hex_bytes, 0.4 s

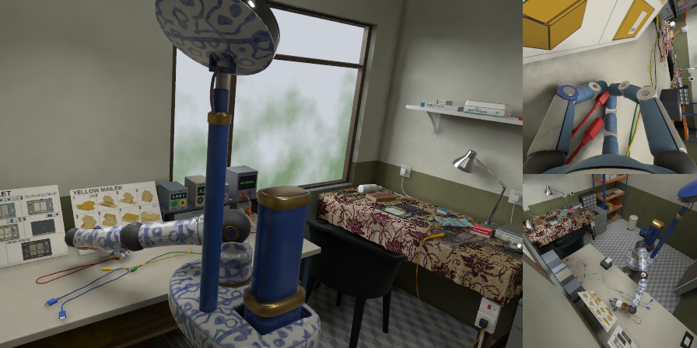R -516 797 1527, 50 50 70, 85 -43 -30, 5, tips 0 -13 145, 5 3 142, -10 8 145. Base. Camera 818, 2 26 97, 100 -9 0

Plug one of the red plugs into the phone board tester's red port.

8108087F1800800800FFF80081D7F27EA7F97FE82A7D87DB800800800
